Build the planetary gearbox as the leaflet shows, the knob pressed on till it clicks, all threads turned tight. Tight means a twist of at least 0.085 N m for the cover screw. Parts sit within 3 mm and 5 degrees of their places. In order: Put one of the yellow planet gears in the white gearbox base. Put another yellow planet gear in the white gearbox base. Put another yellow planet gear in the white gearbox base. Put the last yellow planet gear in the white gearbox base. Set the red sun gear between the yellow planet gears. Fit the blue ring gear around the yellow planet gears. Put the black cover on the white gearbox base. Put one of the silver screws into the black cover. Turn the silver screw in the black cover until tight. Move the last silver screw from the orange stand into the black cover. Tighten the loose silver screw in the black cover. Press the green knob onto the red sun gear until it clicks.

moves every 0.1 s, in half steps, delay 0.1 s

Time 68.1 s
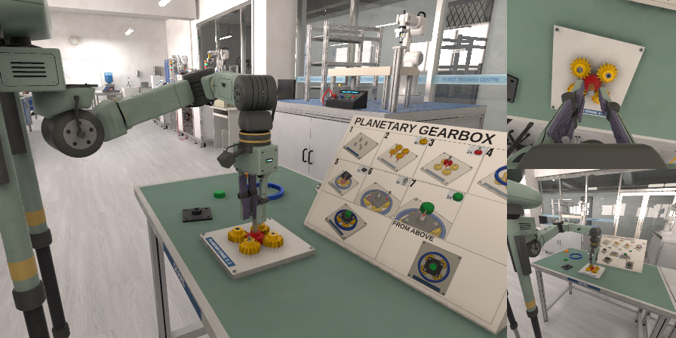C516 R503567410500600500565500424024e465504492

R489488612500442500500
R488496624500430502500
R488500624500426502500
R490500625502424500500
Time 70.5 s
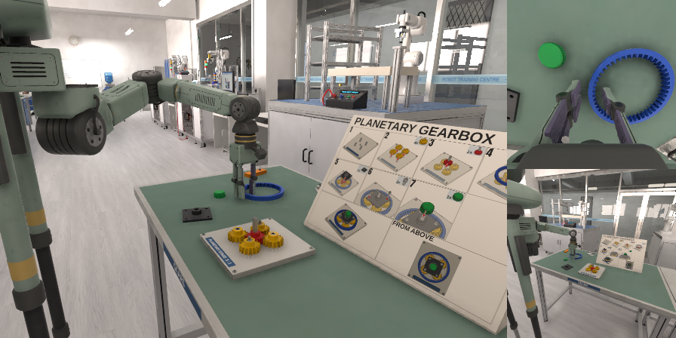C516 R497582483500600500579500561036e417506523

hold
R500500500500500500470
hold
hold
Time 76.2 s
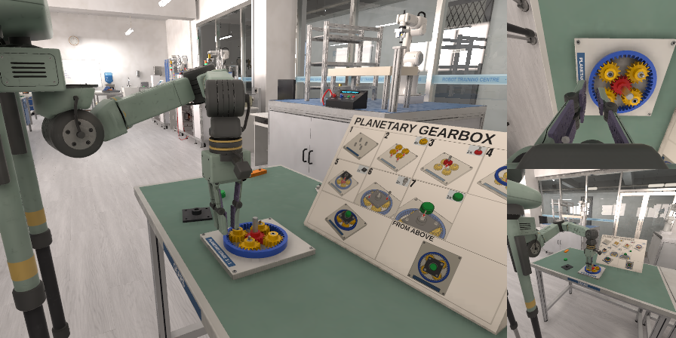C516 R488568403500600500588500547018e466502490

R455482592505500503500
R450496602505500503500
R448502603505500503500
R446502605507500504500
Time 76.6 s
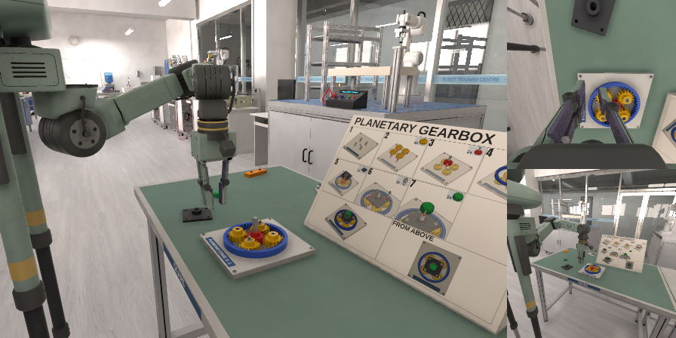C516 R479563420499600503588500547026e451500504

R446502605507500506500e401522566
R449510599507500506500
R459528583
R470538559505500503500
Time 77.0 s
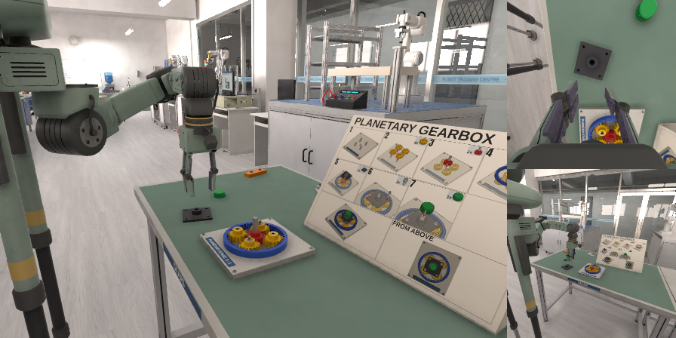C516 R468563442496600507588500547046e430504519

R485538529
R496528509
R500514502
hold
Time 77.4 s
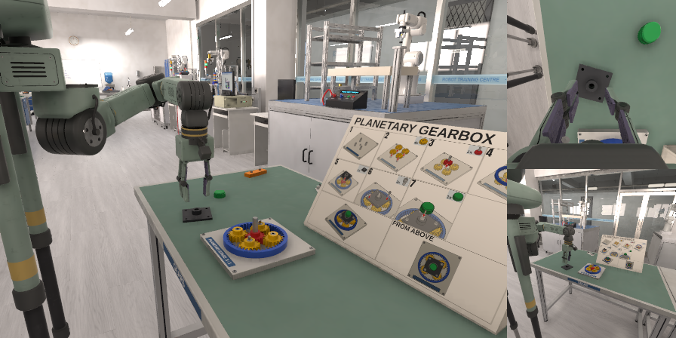C516 R464571450495599509588500547046e422508523

hold
R500512500
R500526498
R500534498
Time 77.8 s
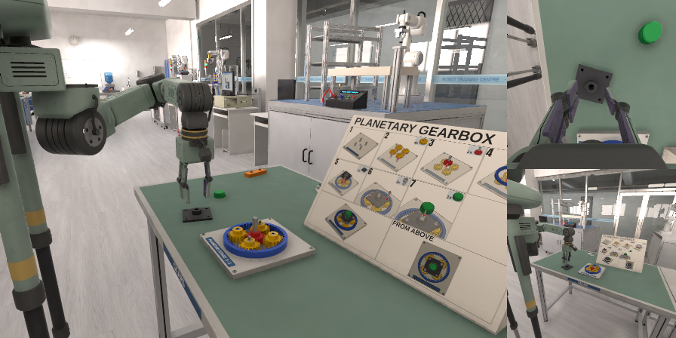C516 R464572450495599509588500547046e422509523

R500536498
R500532498
R500522500
R500512500
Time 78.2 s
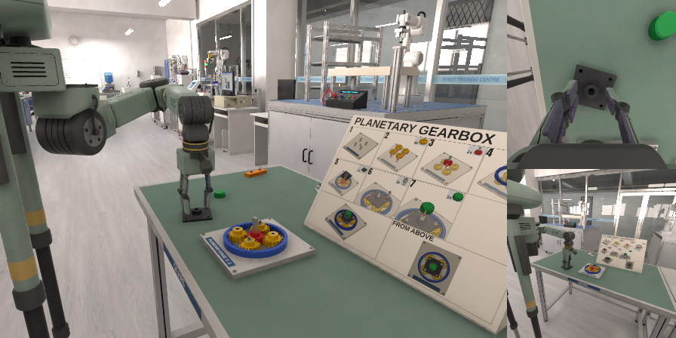C516 R464579450495599509588500547046e424512523

hold
hold
R500500500500500500470
hold
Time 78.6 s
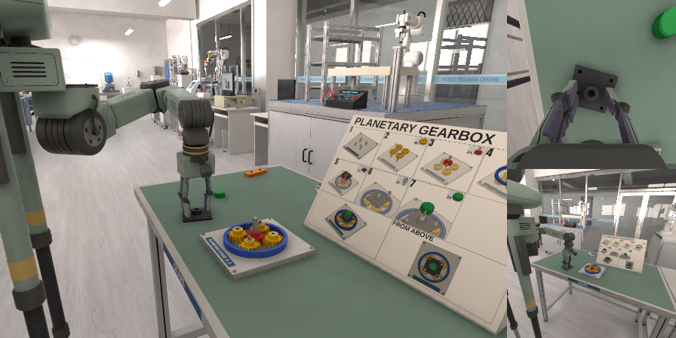C516 R464581450495599509588500547046e424513523

hold
hold
hold
hold
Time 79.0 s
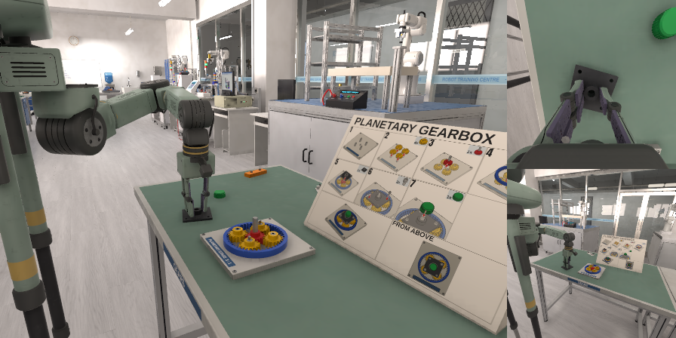C516 R464581450495599509588500547025e424513523

hold
hold
hold
hold
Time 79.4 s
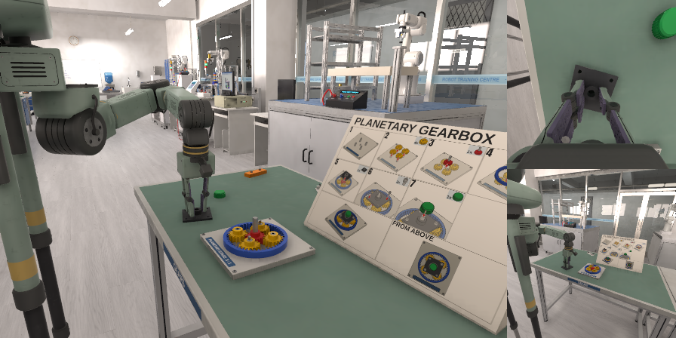C516 R464581450495599509588500547024e424513523

R500480500
R500460500
R500444498500498500500
R503436497500494500500
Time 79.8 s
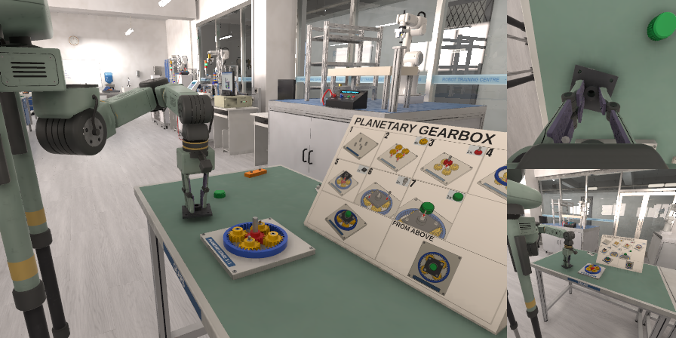C516 R464577450495599509588500547024e423511523

R516432485500492500500
R532434468500492500500
R552456444500490500500
R568478425500486502500
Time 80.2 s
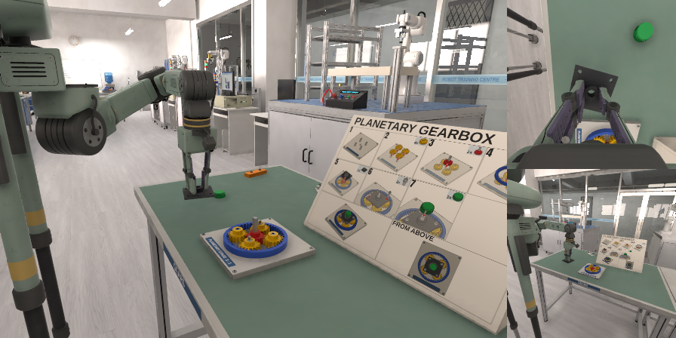C516 R468563446495599509586500552024e426503520

R579492415500484500500
R583496412500484498500
R583496412500484498500
R581498412498486498500
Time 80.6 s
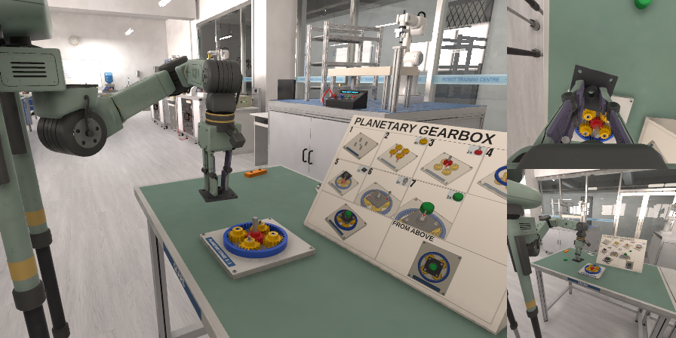C516 R483560430493599509580500561024e448496505

R576500417498488498500
R568504427498490498500
R549512447500492498500
R529518472
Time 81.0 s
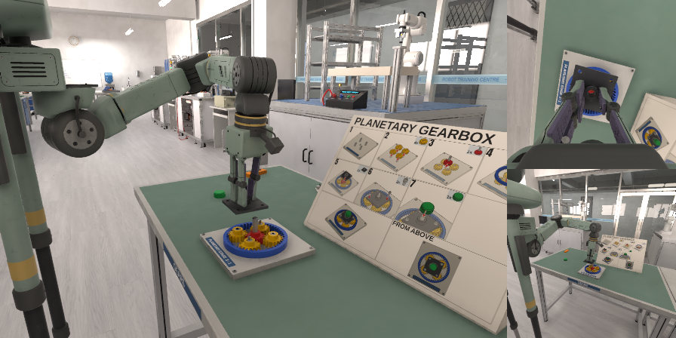C516 R499559412492599508574500568024e464495489

R513514489
R505504497498500500500
R500500500
R500500502
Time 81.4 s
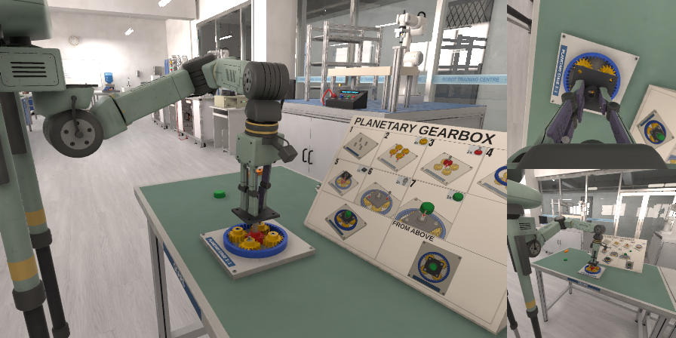C516 R503562408493599508572500569024e468497484

hold
hold
R500502500
R500504502
R500514502
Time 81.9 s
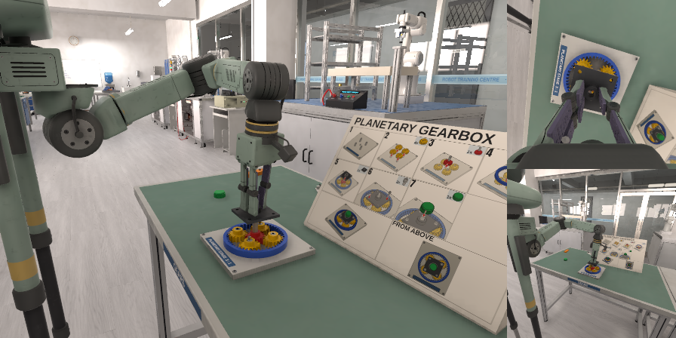C516 R503562408493599508572500569024e467497485

R500526500e505518503
R500532500
R500532500
R500528500
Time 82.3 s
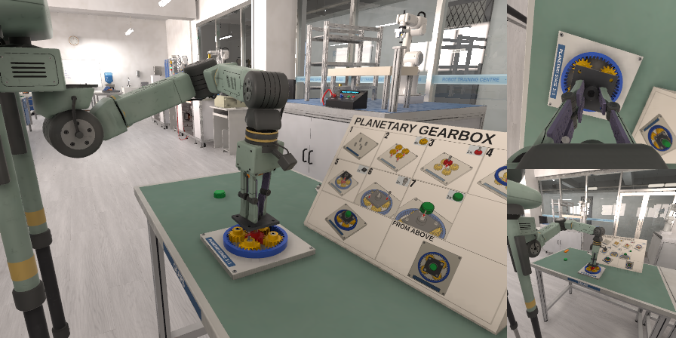C516 R503567408493599508572500569024e468500485

R500524500
R500516500
hold
hold
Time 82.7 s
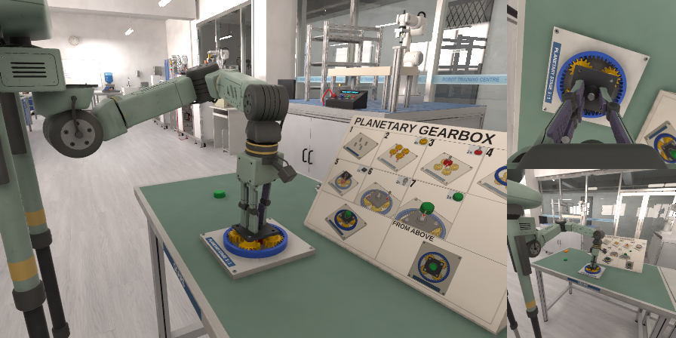C516 R503572409493599508572500569024e469502485

R500502500500500500512
hold
hold
hold
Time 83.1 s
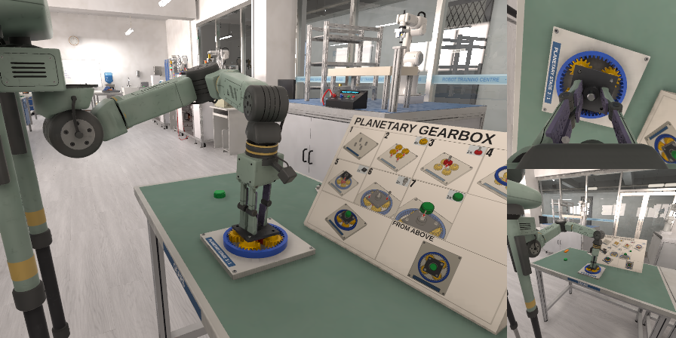C516 R503572409493599508572500569034e469502485

R500496500
R500480500
R501462506500498500500
R501456533500488500500
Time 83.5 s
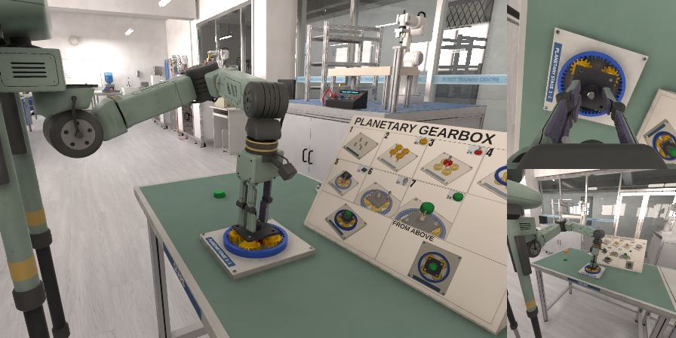C516 R503569409493599508572500569036e469501485

R503462568498478500500
R505478597498468498500
R505492616498458498488
R503500622500452500500
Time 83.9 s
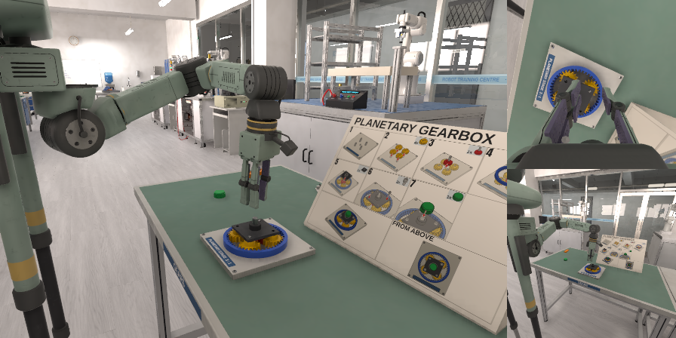C516 R504563424493600505558500581036e460498494

R503500622500450500500
R506500620500448498500
R506500620500446498500e434530557
R505500624500442498500e434538555
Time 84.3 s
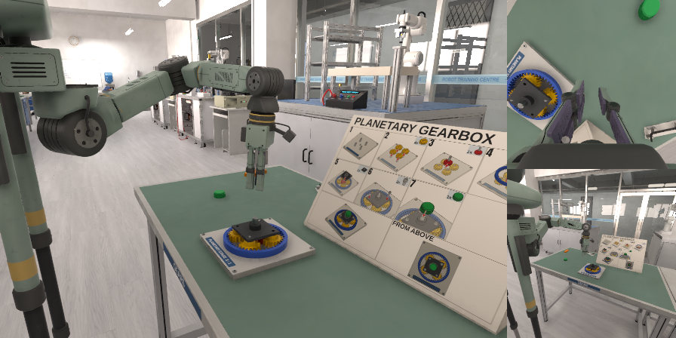C516 R505563450493600502524500597024e444497508

R504502620501440496500
R505500622503438497500
R506500620503438497500
R505500622502438498500
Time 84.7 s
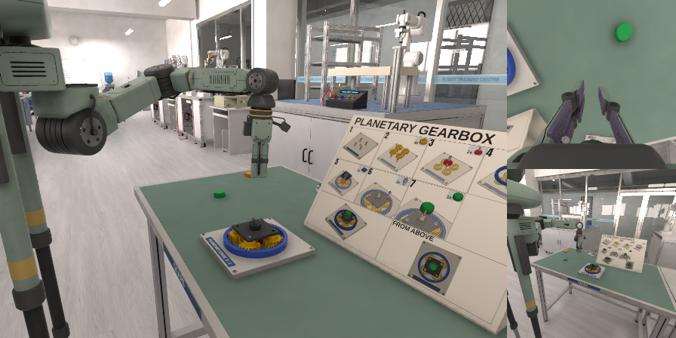C516 R505563476495600499480500598024e430502518

R505502624502440498500
R506500620503442497500
R505500624503440497500
R504500620503444497500
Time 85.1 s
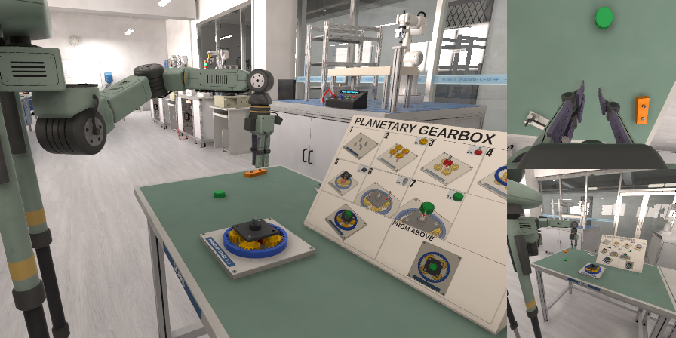C516 R506563502497600498439500579024e420501521

R505500624502446498500
R506502618502452498500
R506504620504454499500
R505520604504460499500
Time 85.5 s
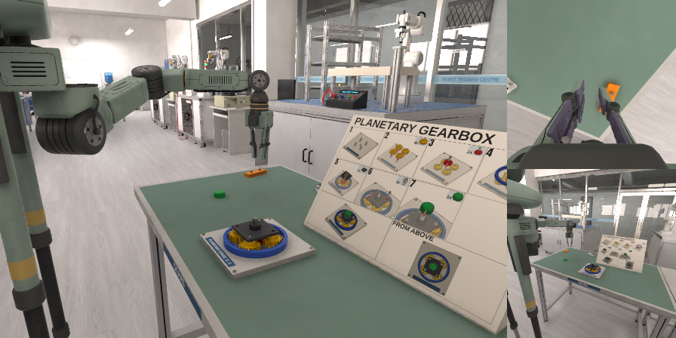C516 R507563529499600498413500550024e418502522

R504534583504468499500
R503542550502478498500
R502538519502486498500
R503522503
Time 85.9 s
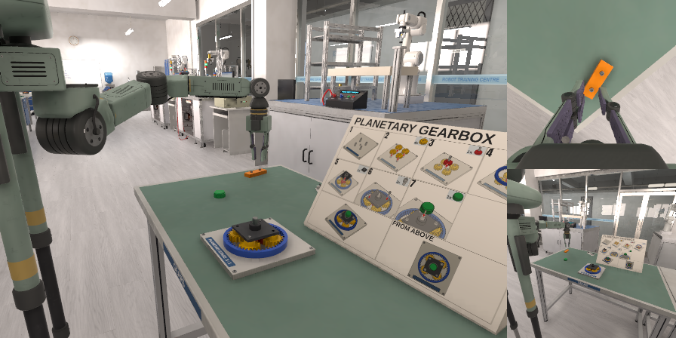C516 R508570544500600499405500530024e420507523

R502508500
hold
hold
R502518502500492500500
R503536507500486500500
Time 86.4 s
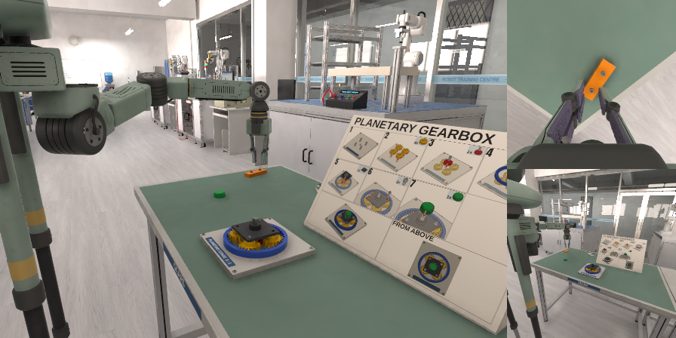C516 R508572544500600500404500528024e420508523

R503544507500488500500
R503536505
R502520500
R500506500
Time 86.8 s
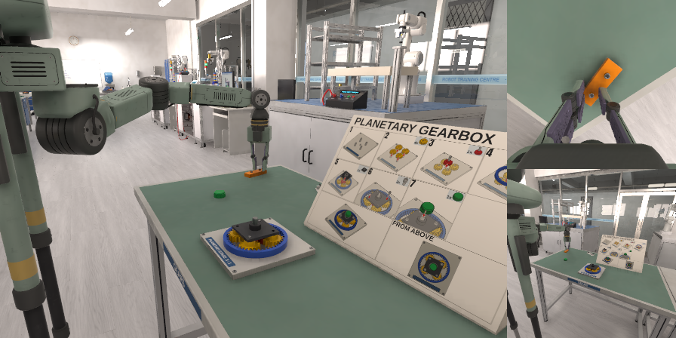C516 R508580546500600500402500521024e421511524

R500504500500500500490
R500504500500500500476
hold
hold
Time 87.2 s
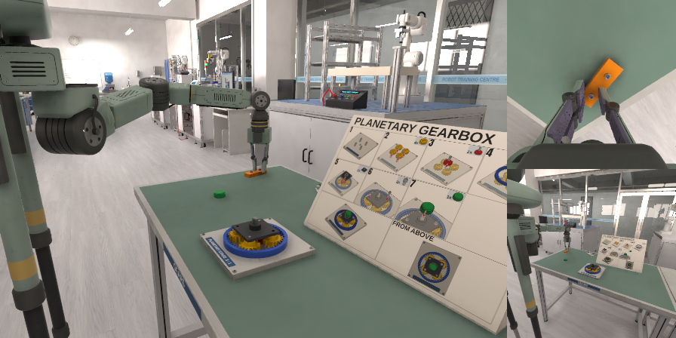C516 R508580546500600500402500521021e421512524

hold
hold
hold
hold
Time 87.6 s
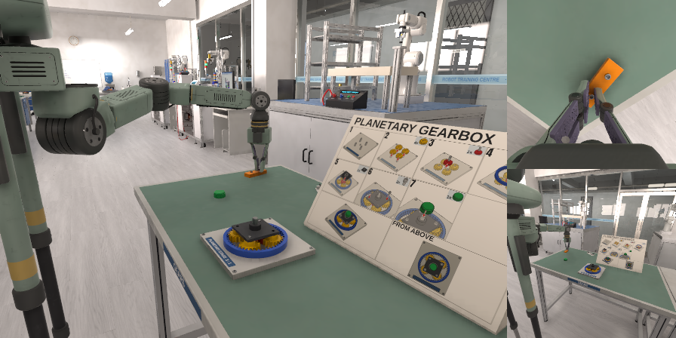C516 R508580546500600500402500521008e421512524

hold
hold
R500482498
R500460498
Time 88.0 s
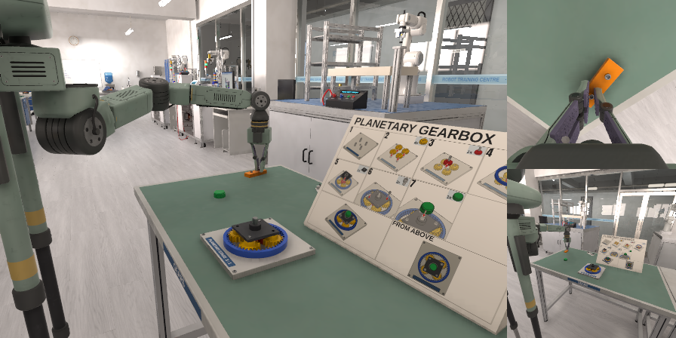C516 R508580546500600500402500521008e421512524

R500440498
R499434494
R497430475
R493438447
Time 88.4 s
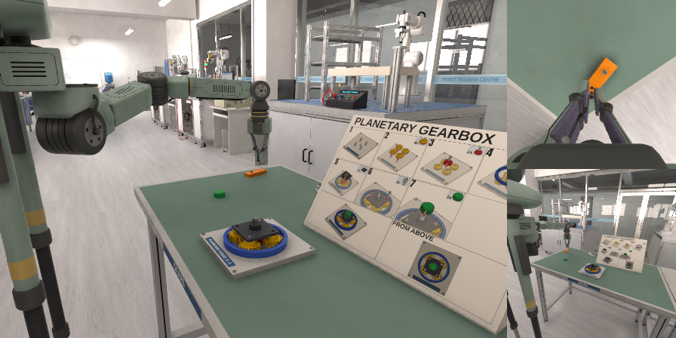C516 R508569545500600500402500521007e421506522

R490460416500498502500
R487482393
R486496378498496500500e480484500
R485500376e486510507
